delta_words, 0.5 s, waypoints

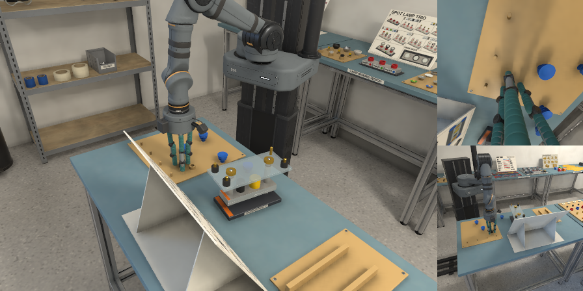R -111 662 931, 0 100 0, -18 0 98, 35. Base. Camera 678, 1 54 84, 100 -2 0

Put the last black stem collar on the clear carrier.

R right 0 tipaway 0 close 22
